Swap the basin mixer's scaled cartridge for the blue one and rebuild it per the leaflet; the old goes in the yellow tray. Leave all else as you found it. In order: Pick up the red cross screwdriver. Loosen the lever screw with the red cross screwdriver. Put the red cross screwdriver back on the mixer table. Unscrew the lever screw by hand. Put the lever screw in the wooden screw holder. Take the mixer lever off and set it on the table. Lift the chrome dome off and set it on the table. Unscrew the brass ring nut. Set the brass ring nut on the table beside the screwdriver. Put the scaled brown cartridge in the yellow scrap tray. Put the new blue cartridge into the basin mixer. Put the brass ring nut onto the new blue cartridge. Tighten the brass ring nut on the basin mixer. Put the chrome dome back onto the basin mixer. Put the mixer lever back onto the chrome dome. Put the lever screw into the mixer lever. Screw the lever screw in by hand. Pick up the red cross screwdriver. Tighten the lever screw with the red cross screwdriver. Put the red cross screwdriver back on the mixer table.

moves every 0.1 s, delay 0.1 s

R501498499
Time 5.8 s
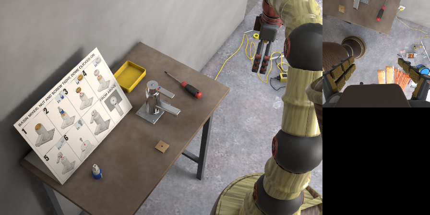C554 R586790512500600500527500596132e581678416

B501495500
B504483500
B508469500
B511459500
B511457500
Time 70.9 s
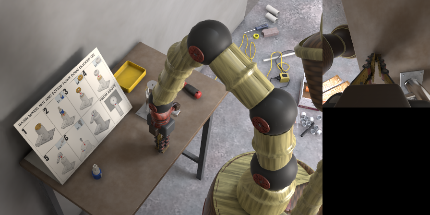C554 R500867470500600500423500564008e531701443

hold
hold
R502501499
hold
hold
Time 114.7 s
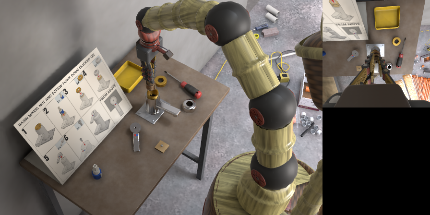C554 R488823522500600500556500583011e541695453

R471499547500498500500
R471502548501498500500
R472508546502497501500
R473514544502497501500
R476525540501498501500
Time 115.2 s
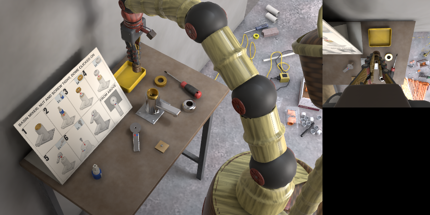C554 R474826544501600499553500585011e532708466

R479533534501498501500
R486537523
R493534512502499501500
R498524504
R501514499
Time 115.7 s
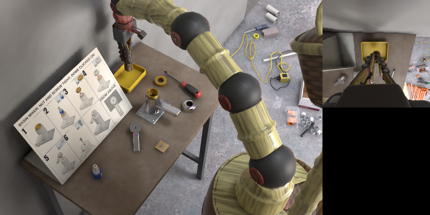C554 R466843557501600499551500586011e524728479

R501504499
hold
hold
hold
R498500496
R496502494
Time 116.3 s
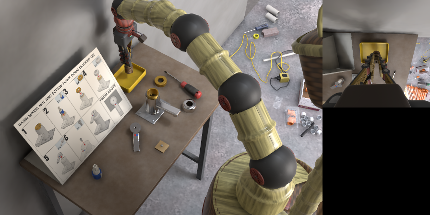C554 R466845557500600500551500586011e523730480

R496509494
R498515496
R500518498
R501516499
R501510499
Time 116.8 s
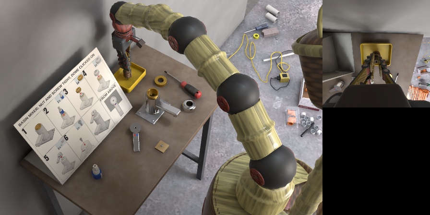C554 R465852555500600500551500586011e521734480

R501506498
R501501498
hold
hold
hold
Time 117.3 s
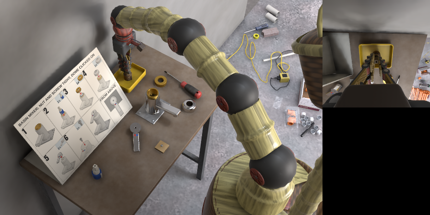C554 R465855555500600500551500586011e521735481

R501499499500499500517
hold
hold
hold
hold
hold
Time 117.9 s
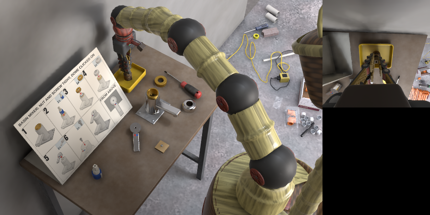C554 R465855555500600500550500587014e521736481

hold
hold
hold
hold
R500491499
R501483498500500500504
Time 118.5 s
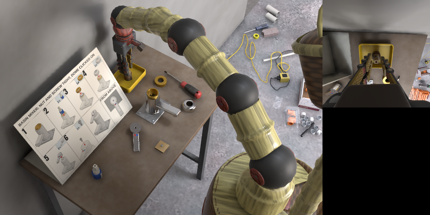C554 R465856555500600500550500587028e521736481

R501469495
R503462488
R504459474
R507465459500500500500
R508472447
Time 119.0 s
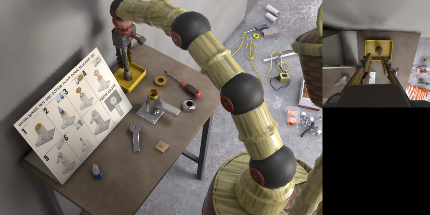C554 R466841549500600500550500587032e523725476

R509479443
R509486441499499500500
R508489441
R507492440499499499500
R506493439499499499500
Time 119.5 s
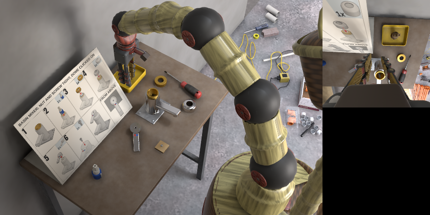C554 R470832521499600501549500587032e529705458

R504494438
R501495439499499500500
R498497439
R493498440499498500500
R487499441
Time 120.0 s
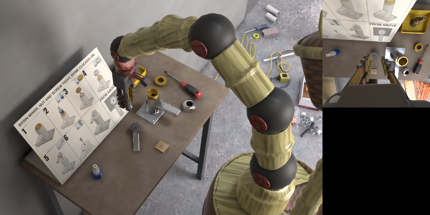C554 R470831491500600501548499588032e533694441

R482500442
R476501445499499500500
R471503447499498500500
R467506450
R465509452
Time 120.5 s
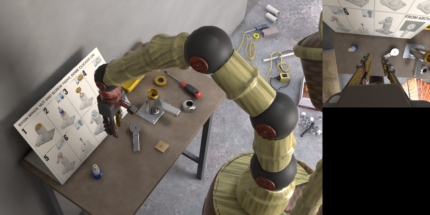C554 R459832464500600501546499589032e530691428

R465514455499499500500
R467518458
R475524466499499501500
R482526477
R491522488
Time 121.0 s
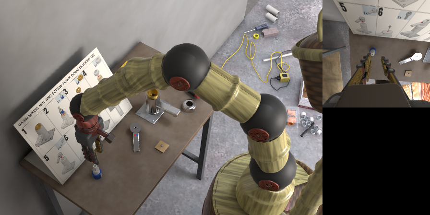C554 R444841443501600501545499590032e517698421

R496515496
R500507500
hold
hold
hold
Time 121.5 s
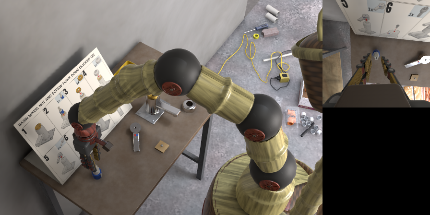C554 R442847441500600500544500590032e513702421

hold
hold
R501499502
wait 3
R502503499500499500500
R503508498
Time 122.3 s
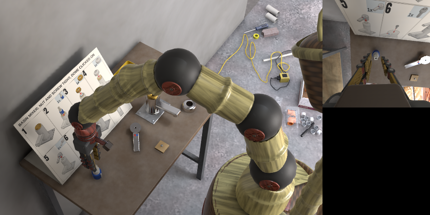C554 R442847442500600500544500590032e513702421

R503516499500499500500
R502519500500499500468
R502517501
R501510500
R501503500
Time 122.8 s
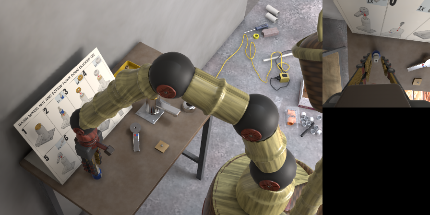C554 R442855441501600500543500590032e509706422

hold
hold
hold
hold
hold
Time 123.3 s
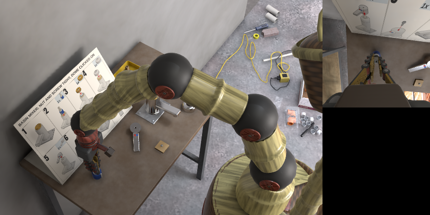C554 R443856441500600500543500590012e509707422

R501492501
R502483501
R504467504
R507455509500501500500
R513450518500502500500
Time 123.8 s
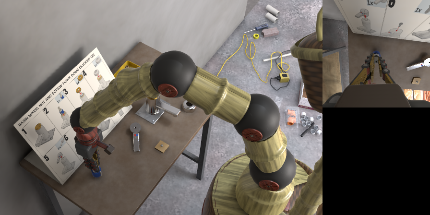C554 R443850441500600500543500590011e512703421

R520452527
R526459537499503499500
R529467543499504499500
R532475547500504499500
R533479549501503499500
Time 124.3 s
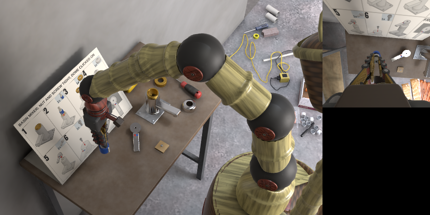C554 R452829455499600499547501588011e526692424

R535485550501503499500
R535488550501503500500
R535492550501503500500
R535493550501503499500
R535496551500503499500
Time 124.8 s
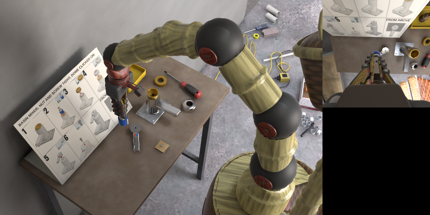C554 R468822480499600500551501586011e537688432

R535497551501503499500
R536500550501503499500
R534500548501503499500
R530503542
R525506534
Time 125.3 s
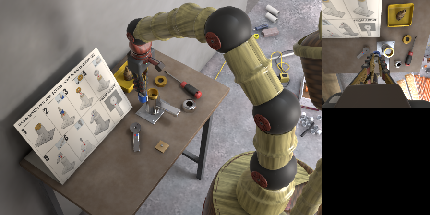C554 R485822505500600499556501583011e542690443

R516508521
R509508510
hold
R501500500
hold
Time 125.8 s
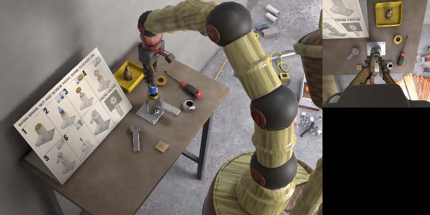C554 R492826516500600500556500583011e543693449

hold
hold
hold
R501498498
R501498497
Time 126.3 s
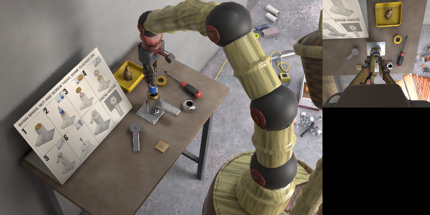C554 R492826516500600500556500583011e543693449

hold
hold
hold
R501502498
R501505498
R501507498
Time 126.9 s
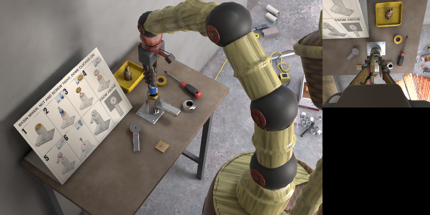C554 R492826515500600500556500583011e543693449

R500505499
R501503499
hold
hold
hold
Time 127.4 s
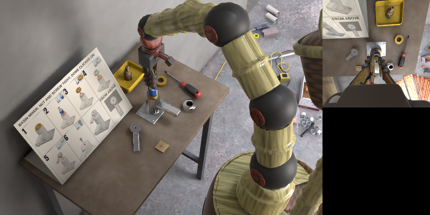C554 R492829515500600500556500583011e542694450

hold
R500503499
R500508499
R501512498
R501512499501501501500
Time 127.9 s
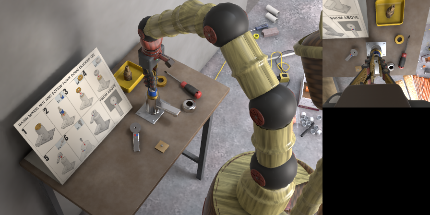C554 R492832515500600500556500583011e542695451

R501510498
R501507498
hold
R501500499
hold
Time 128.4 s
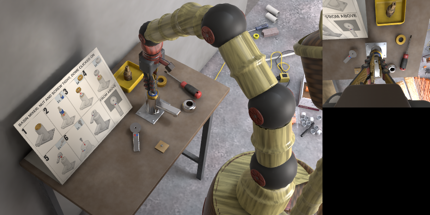C554 R492836515500600501557500582011e541697452

hold
R501500499500500500513
hold
hold
hold
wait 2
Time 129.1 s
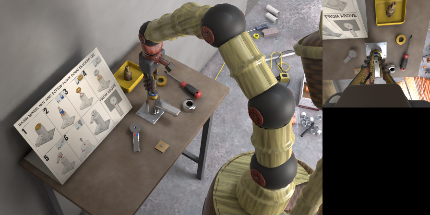C554 R492836515500600500557500582016e541697453

hold
hold
hold
hold
R500491499
R500483499500499500540
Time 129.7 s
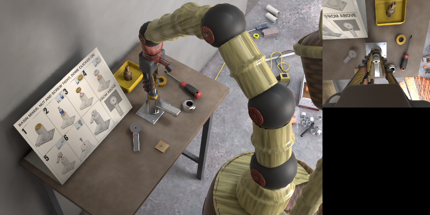C554 R492836515500600500557500582024e541697453

R501475502500499500540
R503473507500498500540
R506479523500493500540
R509489539500486500540
R512503551500477500500
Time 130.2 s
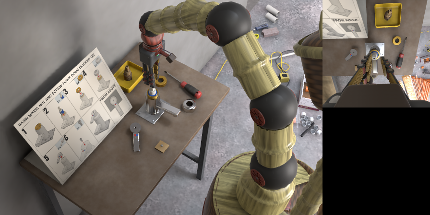C554 R493826519499600501553500585032e543694451

R512514554500471500500
R511528548501469500500
R510539539501468500500
R508549528501468500500
R505552519502469500500
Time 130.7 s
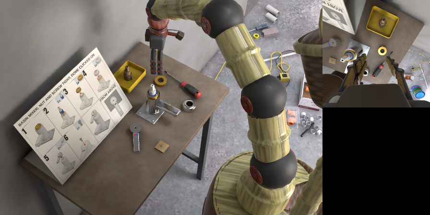C554 R498836544500600499509501600066e542707469

R503550510502476500500
R502542505502484500500
R501530501501492500500
R501518499
R500507498501499501500
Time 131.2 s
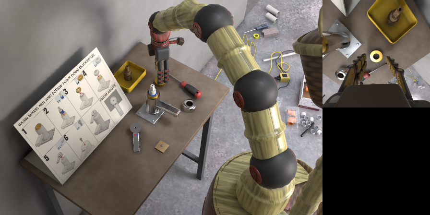C554 R499860550500600499473501596066e538723480

hold
hold
hold
R501502500
R502505500
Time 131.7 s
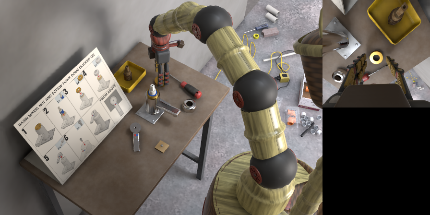C554 R499861550500600500472500596066e538723480

R503510499
R502512499501500500473
R501511498
R500506499
R500501499500500500500
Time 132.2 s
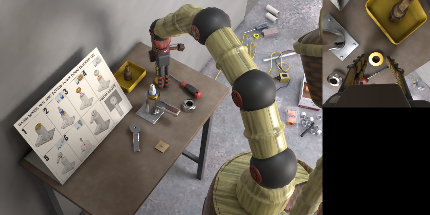C554 R500867550500600500472500596066e537726481

hold
hold
hold
hold
hold
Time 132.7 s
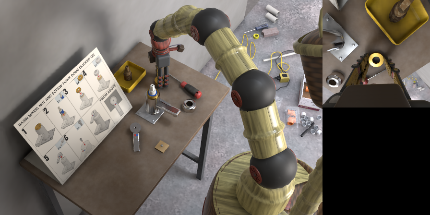C554 R499868550500600500472500596049e537727482

hold
R501492498
R501483498500499500500
R500467498500494500500
R500454497500485500500
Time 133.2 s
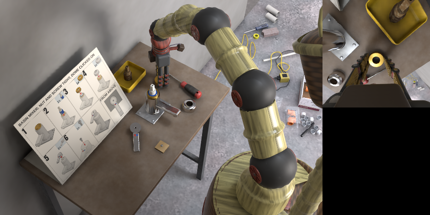C554 R500865550500600500472500596049e538725481

R499444493500471500500
R499441489500459500500
R497441483500452499500
R496444477500450499500
R493451468499449499500
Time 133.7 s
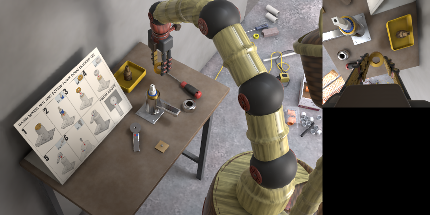C554 R499840546500600501427499568049e541709471

R492459459499449500500
R490471451499450500500
R489482447499454500500
R490495451499465499500
R492503461499478500500
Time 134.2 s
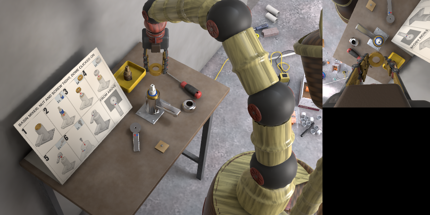C554 R494823526500600501401500490049e544694454

R495509476499489500500
R499509489
R500505497
hold
hold
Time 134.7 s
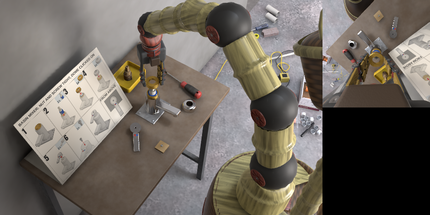C554 R492827516500600500405500469049e543693449

hold
hold
R501503498
R501508499
R501515499
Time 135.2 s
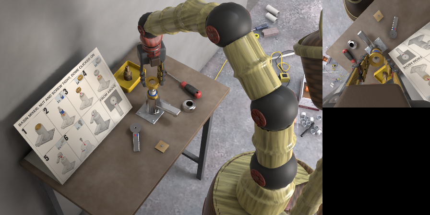C554 R492827515500600500405500469049e543693449

R500518499
R501518498
R501514498
R501509499
R501506499
